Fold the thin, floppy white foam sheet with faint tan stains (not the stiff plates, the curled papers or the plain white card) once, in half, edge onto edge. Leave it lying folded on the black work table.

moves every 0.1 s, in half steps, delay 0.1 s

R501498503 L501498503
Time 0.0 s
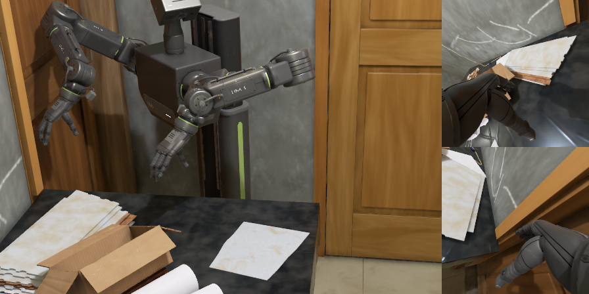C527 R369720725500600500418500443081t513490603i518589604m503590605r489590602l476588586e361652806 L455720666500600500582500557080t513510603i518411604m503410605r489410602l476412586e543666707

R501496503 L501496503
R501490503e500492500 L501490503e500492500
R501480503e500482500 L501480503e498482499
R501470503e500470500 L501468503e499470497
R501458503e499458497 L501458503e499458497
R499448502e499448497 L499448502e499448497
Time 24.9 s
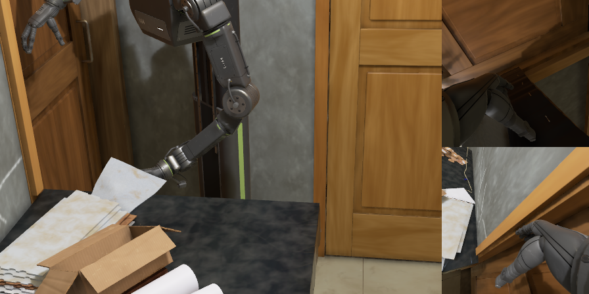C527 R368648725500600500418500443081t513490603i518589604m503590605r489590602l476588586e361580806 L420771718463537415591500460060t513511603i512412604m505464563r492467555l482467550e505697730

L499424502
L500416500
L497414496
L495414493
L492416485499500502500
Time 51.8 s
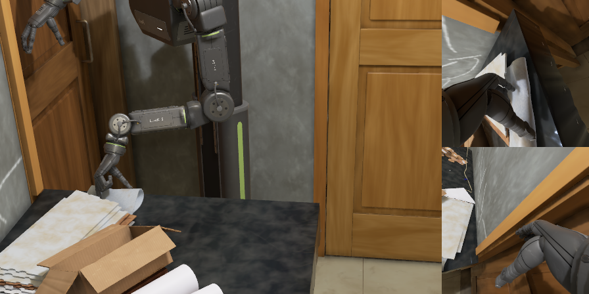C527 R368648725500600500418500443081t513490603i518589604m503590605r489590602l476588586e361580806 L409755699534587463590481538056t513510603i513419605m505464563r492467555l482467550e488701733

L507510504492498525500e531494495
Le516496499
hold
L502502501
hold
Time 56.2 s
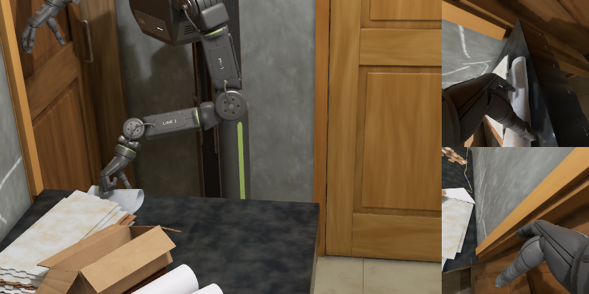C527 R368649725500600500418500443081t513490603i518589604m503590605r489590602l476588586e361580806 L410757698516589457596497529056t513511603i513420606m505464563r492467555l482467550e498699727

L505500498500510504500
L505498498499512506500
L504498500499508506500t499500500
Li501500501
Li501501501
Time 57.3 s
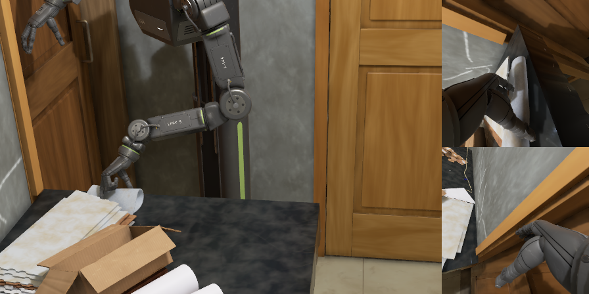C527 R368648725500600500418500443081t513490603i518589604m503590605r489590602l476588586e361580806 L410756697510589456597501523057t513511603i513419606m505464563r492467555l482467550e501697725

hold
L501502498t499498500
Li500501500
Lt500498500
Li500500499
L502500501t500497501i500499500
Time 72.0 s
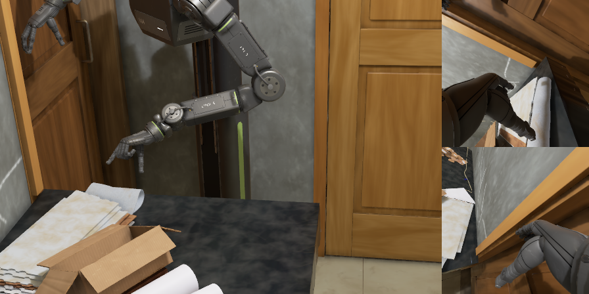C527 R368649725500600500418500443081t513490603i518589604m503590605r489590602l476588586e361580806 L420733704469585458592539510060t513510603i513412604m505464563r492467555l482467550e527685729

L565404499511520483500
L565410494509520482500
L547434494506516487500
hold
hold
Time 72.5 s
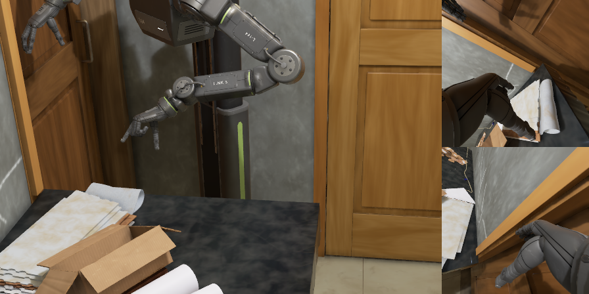C527 R369649725500600500418500443081t513490603i518589604m503590605r489590602l476588586e361580806 L432716704473591468596528500060t513510603i513412604m505464563r492467555l482467550e538663706

hold
hold
L501498503
hold
hold
L500498504
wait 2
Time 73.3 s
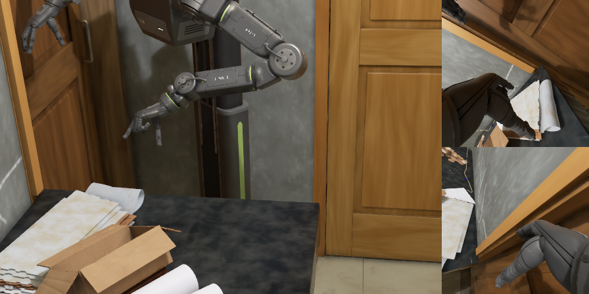C527 R369649725500600500418500443081t513490603i518589604m503590605r489590602l476588586e361580806 L433714704474591469596527499060t513510603i513412604m505464563r492467555l482467550e538660704

hold
L501498503
hold
hold
hold
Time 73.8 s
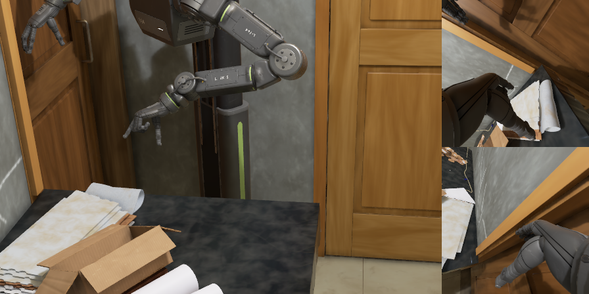C527 R369649725500600500418500443081t513490603i518589604m503590605r489590602l476588586e361580806 L433714704474591469596527499060t513510603i513412604m505464563r492467555l482467550e538660704

hold
hold
hold
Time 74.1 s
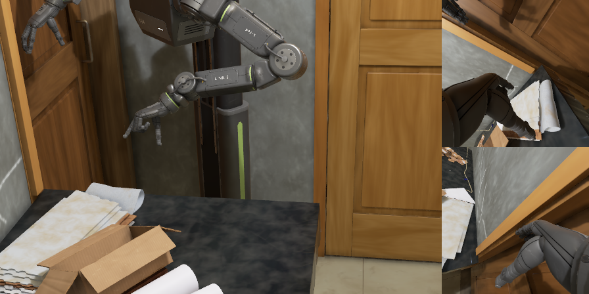C527 R369649725500600500418500443081t513490603i518589604m503590605r489590602l476588586e361580806 L433714704474591469596527499060t513510603i513412604m505464563r492467555l482467550e538660704

hold
hold
hold
hold
hold
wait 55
done
